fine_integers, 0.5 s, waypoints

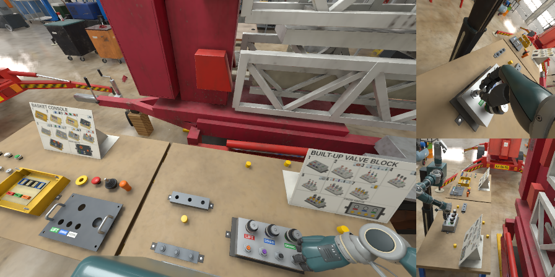R 184 -295 132, 1 0 -100, -34 94 0, 2, tips 16 37 124, 24 55 125, 6 54 125, -10 42 56, -22 42 51. Base. Camera 127 9 733, 64 13 -75, 19 -98 0
18442,-29467,13233,-5477,30847,-24,204,1565,3736,12374,2437,5508,12536,575,5372,12470,-972,4243,5616,-2189,4175,5129,0,0,0

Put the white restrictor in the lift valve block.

18577,-29440,12243,-5596,31067,764,0,1619,4776,12027,2219,4839,12290,606,4918,12205,-980,4260,5587,-2141,4134,5169,6,-4,2
